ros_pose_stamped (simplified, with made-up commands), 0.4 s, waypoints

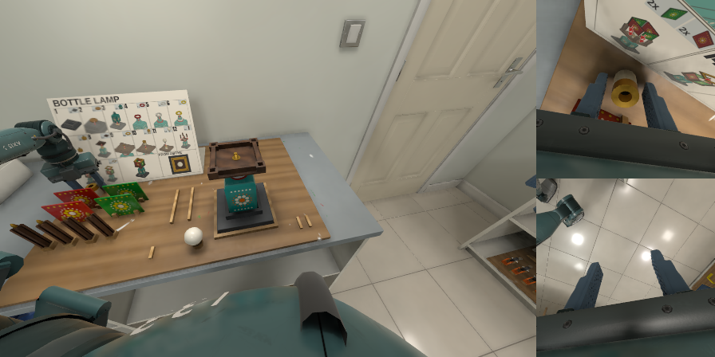R 379 -361 271, 0 1 -100, 88 -47 0, 63. L 398 680 38, 0 0 -100, 70 -72 1, 45. Base. Head 12 43. Camera 110 17 475, 72 15 -68, 21 -98 0
right_pose: {position: {x: 0.3787, y: -0.3607, z: 0.2713}, orientation: {x: -0.857, y: -0.515, z: -0.003, w: 0.002}}
right_gripper: {position: 0.0626}
left_pose: {position: {x: 0.3976, y: 0.6803, z: 0.0379}, orientation: {x: 0.927, y: 0.376, z: 0.001, w: 0.002}}
left_gripper: {position: 0.0455}
base: {forward: 0.0000, left: 0.0000, turn_left: 0.000}
head: {pan: 0.209, tilt: 0.749}

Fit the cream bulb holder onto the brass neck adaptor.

left_pose: {position: {x: 0.3974, y: 0.6805, z: 0.0381}, orientation: {x: 0.927, y: 0.376, z: 0.002, w: 0.002}}
left_gripper: {position: 0.0000}
base: {forward: 0.0001, left: -0.0002, turn_left: -0.001}
